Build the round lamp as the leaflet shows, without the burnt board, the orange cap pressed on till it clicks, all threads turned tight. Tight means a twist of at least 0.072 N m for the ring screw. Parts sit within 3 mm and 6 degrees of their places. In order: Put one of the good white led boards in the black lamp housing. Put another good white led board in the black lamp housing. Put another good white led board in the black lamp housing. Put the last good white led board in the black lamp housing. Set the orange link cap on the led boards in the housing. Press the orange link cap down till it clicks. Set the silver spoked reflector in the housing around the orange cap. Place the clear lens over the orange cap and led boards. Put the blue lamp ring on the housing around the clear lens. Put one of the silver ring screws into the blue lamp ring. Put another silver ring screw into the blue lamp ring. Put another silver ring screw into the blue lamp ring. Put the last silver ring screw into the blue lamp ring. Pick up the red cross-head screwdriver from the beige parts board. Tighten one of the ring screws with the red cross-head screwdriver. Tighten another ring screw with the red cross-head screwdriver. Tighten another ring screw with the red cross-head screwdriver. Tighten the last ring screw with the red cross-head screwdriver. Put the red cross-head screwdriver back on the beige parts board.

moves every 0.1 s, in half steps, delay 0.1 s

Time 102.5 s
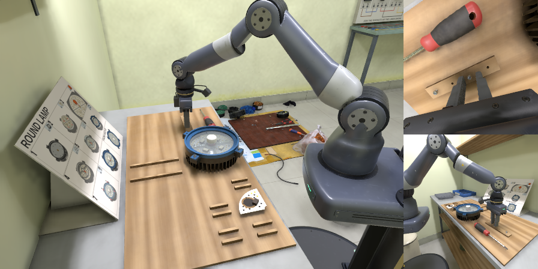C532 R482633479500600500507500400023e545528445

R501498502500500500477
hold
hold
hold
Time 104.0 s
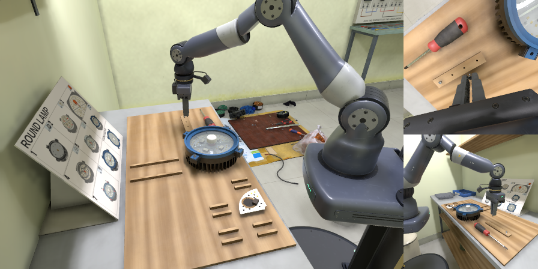C532 R482615472500600500493500400008e552517437

R504482424499536498500
R503492427499536498500
R504498429500536500500
R505500433498534501500
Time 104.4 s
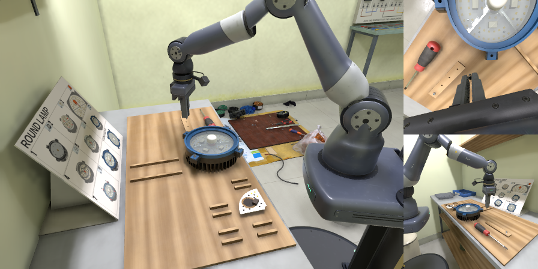C532 R483611456500600500466501406008e554512429

R504504443498530501500
R503508460500520500500
R502512477500512500500
R502508492
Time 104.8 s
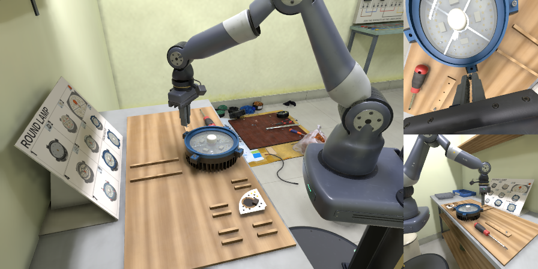C532 R483613445500600500449500414008e554511425

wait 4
R503500501
hold
hold
R501498502
